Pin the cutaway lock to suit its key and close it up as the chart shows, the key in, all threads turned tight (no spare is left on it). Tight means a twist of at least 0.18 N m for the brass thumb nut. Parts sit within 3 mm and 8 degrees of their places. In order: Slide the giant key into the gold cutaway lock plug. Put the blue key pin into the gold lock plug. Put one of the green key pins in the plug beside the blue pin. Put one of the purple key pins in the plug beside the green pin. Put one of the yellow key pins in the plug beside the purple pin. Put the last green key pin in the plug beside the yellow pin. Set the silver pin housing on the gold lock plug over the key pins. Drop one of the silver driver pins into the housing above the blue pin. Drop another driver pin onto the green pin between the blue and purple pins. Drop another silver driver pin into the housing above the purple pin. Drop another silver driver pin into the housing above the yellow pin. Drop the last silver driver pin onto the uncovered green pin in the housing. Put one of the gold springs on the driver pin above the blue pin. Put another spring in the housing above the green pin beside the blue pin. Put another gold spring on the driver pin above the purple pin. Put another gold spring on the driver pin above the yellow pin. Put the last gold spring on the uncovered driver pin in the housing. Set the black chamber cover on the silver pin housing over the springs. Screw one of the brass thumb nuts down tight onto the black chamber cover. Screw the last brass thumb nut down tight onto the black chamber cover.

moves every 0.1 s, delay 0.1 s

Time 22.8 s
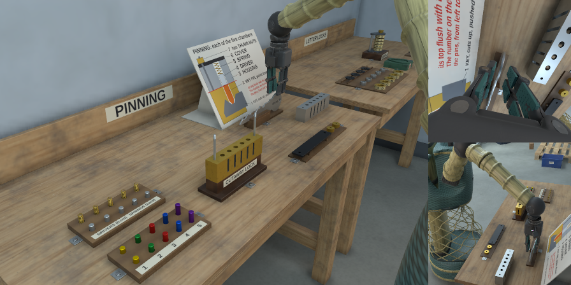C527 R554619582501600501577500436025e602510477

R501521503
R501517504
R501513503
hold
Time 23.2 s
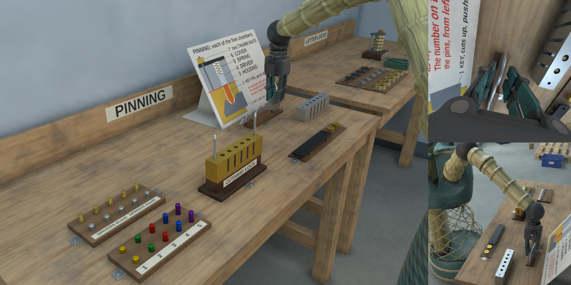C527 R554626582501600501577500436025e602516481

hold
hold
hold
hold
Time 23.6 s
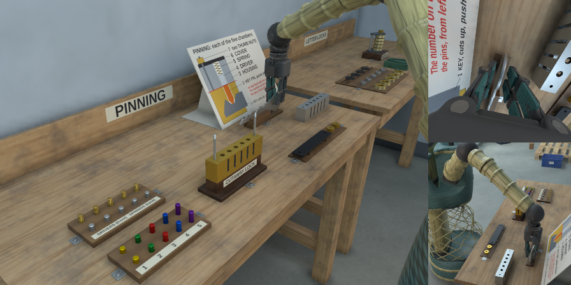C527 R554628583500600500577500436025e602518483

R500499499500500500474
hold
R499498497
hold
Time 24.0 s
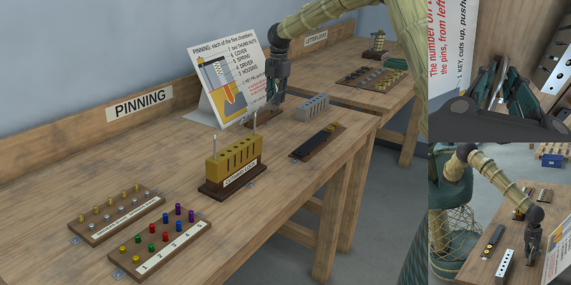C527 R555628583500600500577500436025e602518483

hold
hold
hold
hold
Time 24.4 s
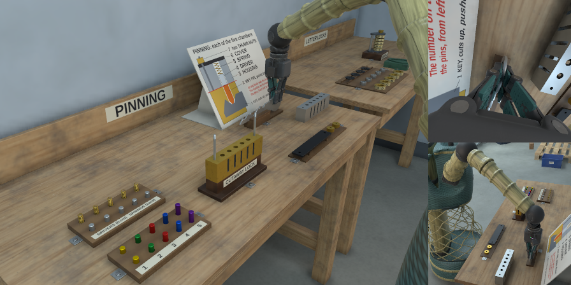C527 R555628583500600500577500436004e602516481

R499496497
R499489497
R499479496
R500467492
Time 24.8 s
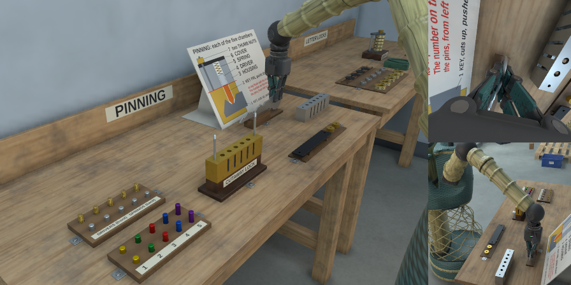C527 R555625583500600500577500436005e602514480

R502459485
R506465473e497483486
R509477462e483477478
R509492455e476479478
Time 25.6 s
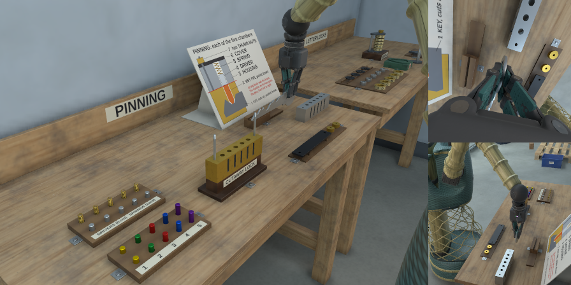C527 R563613554500600501577501436005e591488453

R513522463e497498496
R510521469
R506519476
R498509480
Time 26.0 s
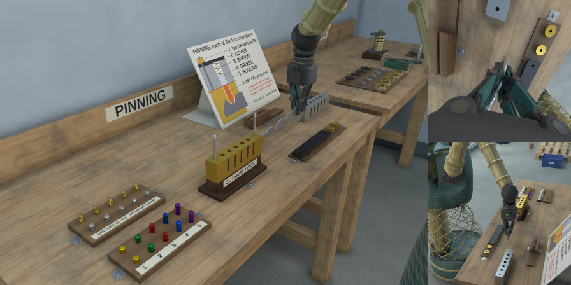C527 R567621538500600501577500436005e587485447

R492499483
R493495489
hold
hold
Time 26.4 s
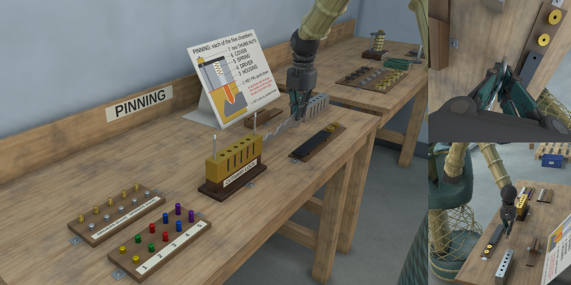C527 R565622532500600500577500436005e586483443

R501501501
hold
hold
R500498499
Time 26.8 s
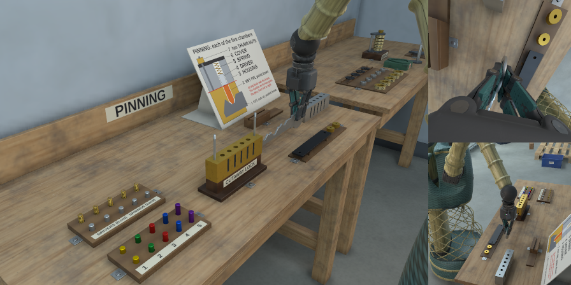C527 R565622533500600500577500436005e587483445

R500498498
R500499499
hold
hold
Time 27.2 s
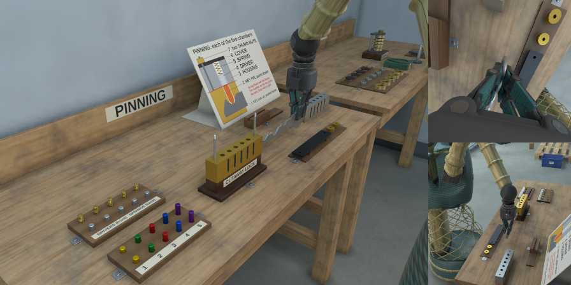C527 R565622532500600500577500436005e587484445

hold
hold
R497498498
R495499498500501500500
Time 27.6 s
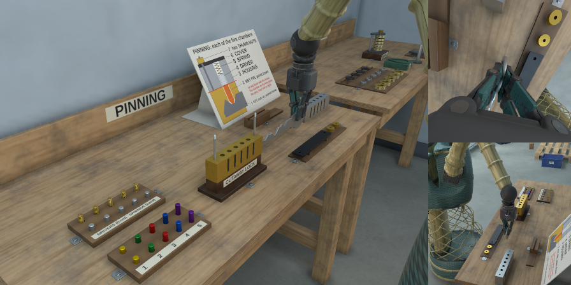C527 R565622533500600500577500436005e587484446

R496501498
R496500497
R496499495
R497498495
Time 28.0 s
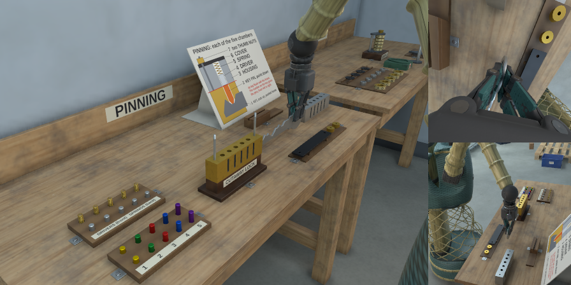C527 R563623532500600500577500436005e586484445

R497499495
R496499495
hold
R496499495
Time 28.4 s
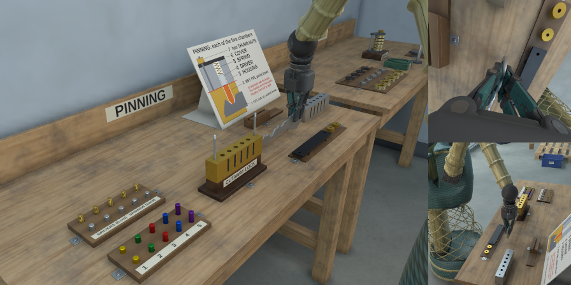C527 R563623531501600501576500435005e585483444

hold
R499498498
hold
hold
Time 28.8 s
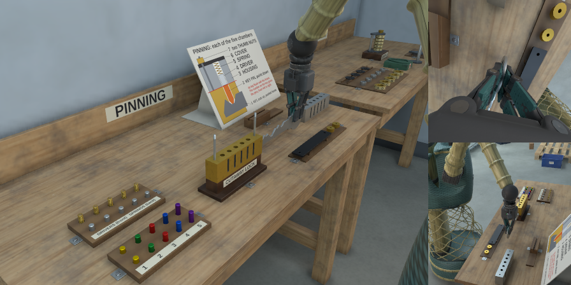C527 R563623531501600500577500436005e585483444

hold
R499501498
hold
hold
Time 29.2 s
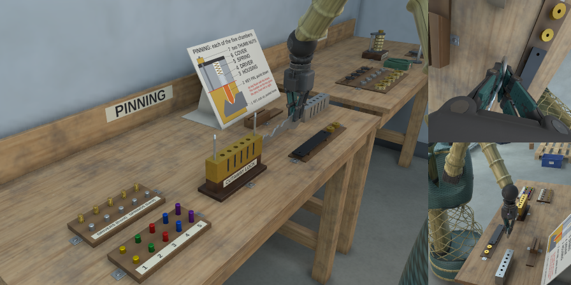C527 R563623531501600500577500436005e585483444

R500498499
R502498500
R503497501
R504497501
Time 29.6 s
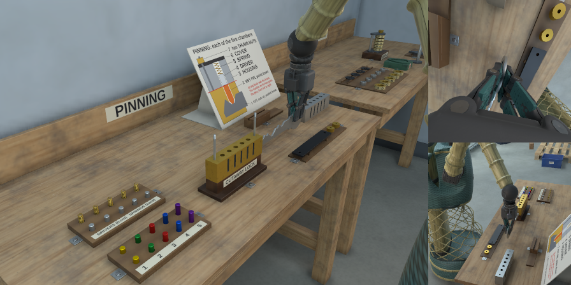C527 R563622532501600500577500436005e586484445

R503497500
hold
hold
hold
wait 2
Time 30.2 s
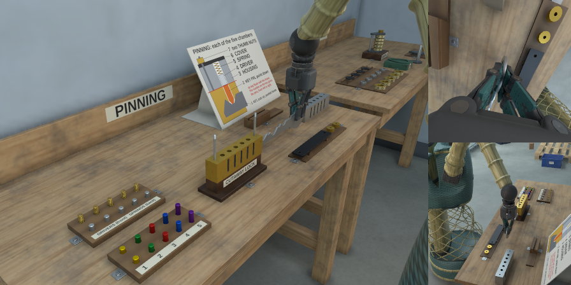C527 R564622532500600500577500436005e587483445

R499497498
R499496497
hold
hold
hold
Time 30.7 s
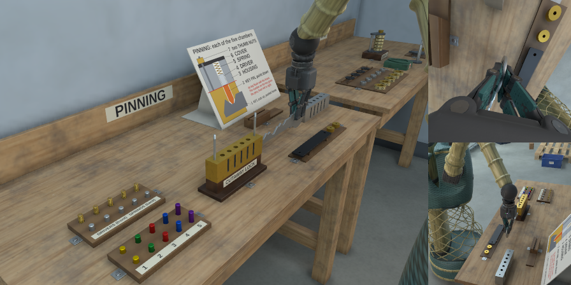C527 R564621531500600500577500436005e587483444

hold
R499500500
R498502500500499501500
R497502499
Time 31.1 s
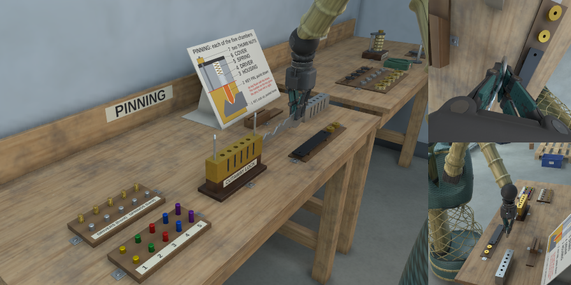C527 R564621532500600500577500436005e587483444

R497501497
R496499496
R496498495
R497498495
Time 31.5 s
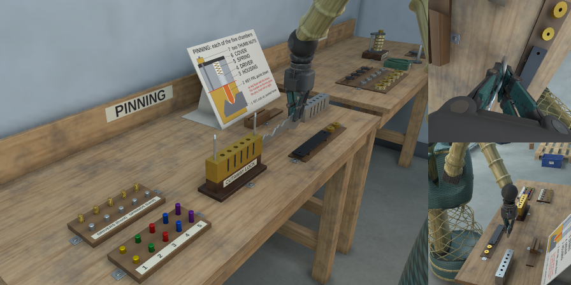C527 R562622531500600500577500436005e587483444

R497499496
R496499496
R496499496
R497499495
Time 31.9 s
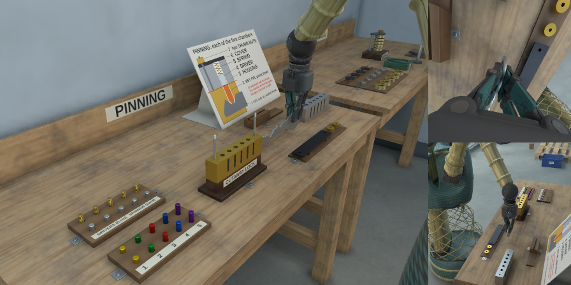C527 R561622529500600500577500437005e586483443

R497499495
hold
hold
hold
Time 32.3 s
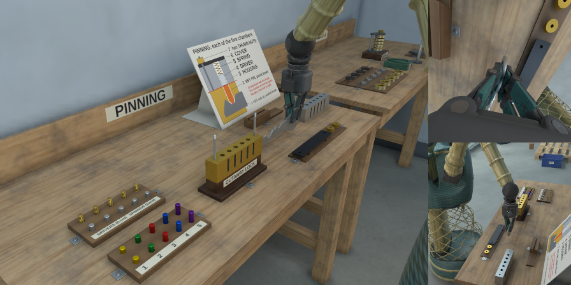C527 R560622528500600500577500436005e585482442

R493500491
R486499482
R478498474
R473498468e481493480
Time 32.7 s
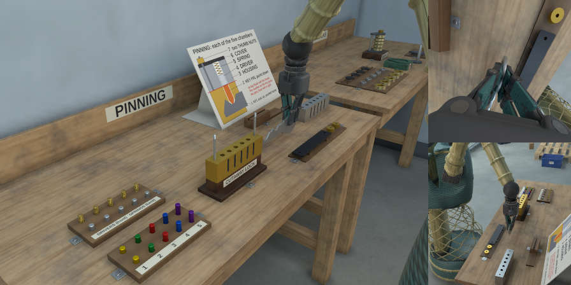C527 R556622523500600500577500436005e584481440

R471499465499500500500
R470500464
R474500468
R477499472
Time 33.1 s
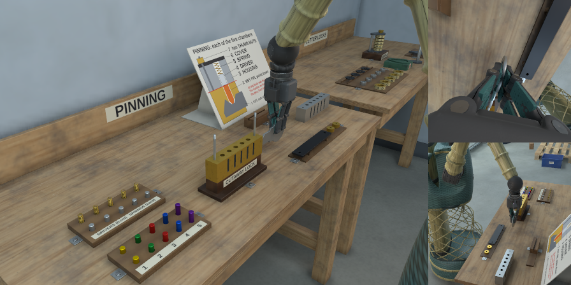C527 R543622507500600500577500436005e576478431

R481499478e488497485
R486499483e490498488
R489500487e495498493
R493499491e498498496
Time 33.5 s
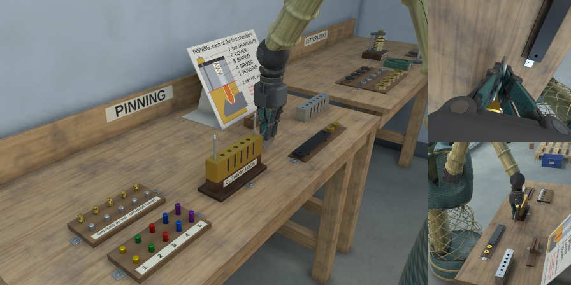C527 R536622498500600500577500436005e570476424

R496499495e499499498
R497499497e500500498
Re501500499
R500499499
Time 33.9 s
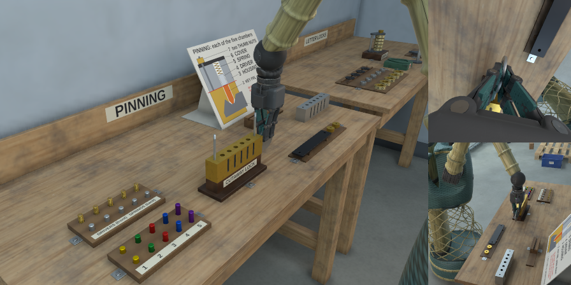C527 R534622496500600500577500436005e569476422

hold
hold
R500500499500500500518
hold
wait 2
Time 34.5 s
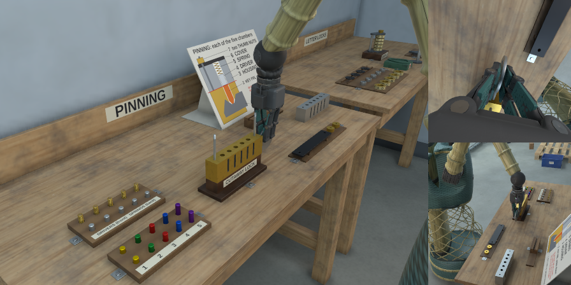C527 R534622496500600500577500436019e569476422

R501493500
R500482500
R500468499
R500455499
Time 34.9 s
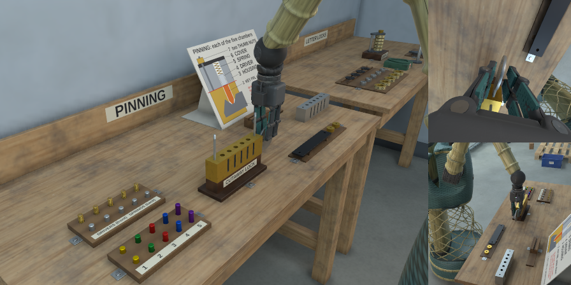C527 R534619496500600500577500436024e571475420

R497449497500500500503e513487470
R493450491e499489461
R484457482e476494451
R474468471e468498447
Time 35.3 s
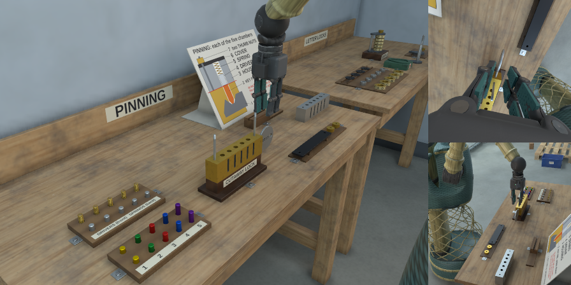C527 R533598495499600500577500436027e575469406

R468480463e476500455
R467489461e484501463
R467496461e487502467
R465501459e487503470
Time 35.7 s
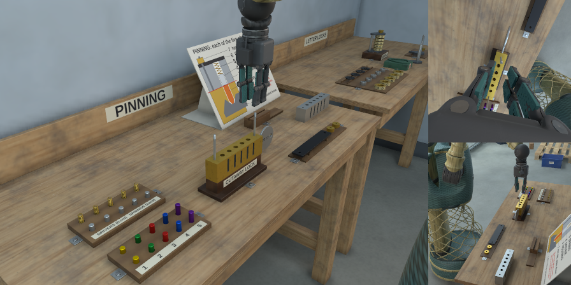C527 R521587480500600500577500436027e565469385

R464504458e486504472
R464506459e488504475
R465509459e493503481
R466510460e493504482
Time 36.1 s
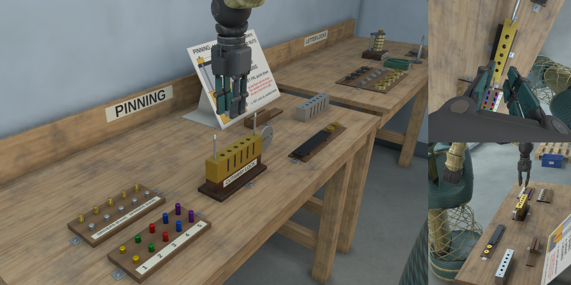C527 R505588462500600500577500436027e559471372

R467511460e488506480
R466513460e492504487
R466515461e498501498
R468517462e498501503
